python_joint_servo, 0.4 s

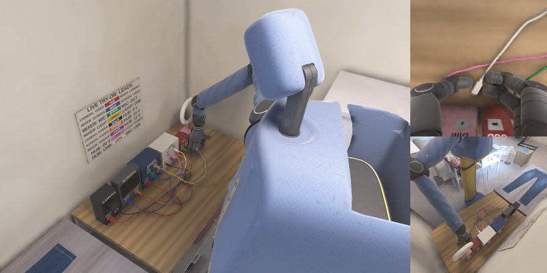R joints 52 80 -95 75 -47 1 16, 491 -868 2, 1 -3 -100, 32 95 -3, 22, tips 0 -24 159, 15 22 160, -15 19 160. Torso joints 913. Base. Camera 96 514 1234, 19 -76 -61, -96 -28 4
arm.servo_j([0.906, 1.390, -1.654, 1.316, -0.812, 0.025, 0.279])
arm.gripper.move(0.022)
arm.move_thumb(0.000, -0.024, 0.159)
arm.move_index(0.015, 0.022, 0.160)
arm.move_middle(-0.015, 0.019, 0.160)
torso.move(0.913)
base.move(0.000, 0.000, 0.000)

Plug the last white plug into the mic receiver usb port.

arm.servo_j([0.905, 1.385, -1.654, 1.310, -0.812, 0.021, 0.282])
arm.move_middle(-0.015, 0.020, 0.159)
